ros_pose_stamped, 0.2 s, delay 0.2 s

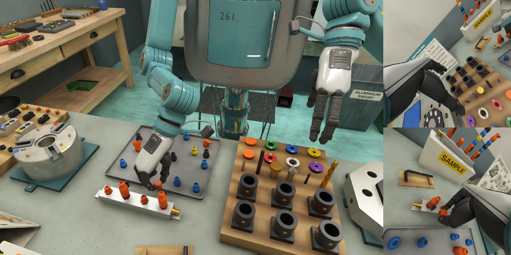R 539 -127 74, 0 0 -100, 86 -50 0, 7, tips 15 29 124, 16 59 126, 7 44 66. L 417 193 248, 0 0 -100, -100 0 0, 96, tips 15 12 123, 21 -106 124, 4 -106 125. Base. Camera 844 64 533, -74 -23 -63, -28 96 -2
right_pose: {position: {x: 0.5386, y: -0.1270, z: 0.0742}, orientation: {x: 0.867, y: 0.499, z: -0.001, w: 0.000}}
right_gripper: {position: 0.0074}
right_thumb: {thumb_x: 0.0152, thumb_y: 0.0292, thumb_z: 0.1242}
right_index: {index_x: 0.0160, index_y: 0.0591, index_z: 0.1256}
right_middle: {middle_x: 0.0067, middle_y: 0.0441, middle_z: 0.0660}
left_pose: {position: {x: 0.4173, y: 0.1929, z: 0.2476}, orientation: {x: -0.707, y: 0.707, z: 0.000, w: 0.000}}
left_gripper: {position: 0.0960}
left_thumb: {thumb_x: 0.0152, thumb_y: 0.0120, thumb_z: 0.1231}
left_index: {index_x: 0.0212, index_y: -0.1057, index_z: 0.1242}
left_middle: {middle_x: 0.0041, middle_y: -0.1062, middle_z: 0.1253}
base: {forward: 0.0000, left: 0.0000, turn_left: 0.000}

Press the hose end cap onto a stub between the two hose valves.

right_pose: {position: {x: 0.5691, y: -0.1536, z: 0.0725}, orientation: {x: 0.867, y: 0.499, z: 0.001, w: 0.002}}
right_gripper: {position: 0.0000}
right_thumb: {thumb_x: 0.0164, thumb_y: 0.0447, thumb_z: 0.1199}
right_index: {index_x: 0.0186, index_y: 0.0432, index_z: 0.1197}
right_middle: {middle_x: 0.0067, middle_y: 0.0441, middle_z: 0.0632}
left_pose: {position: {x: 0.4172, y: 0.1929, z: 0.2480}, orientation: {x: -0.707, y: 0.707, z: 0.000, w: 0.000}}
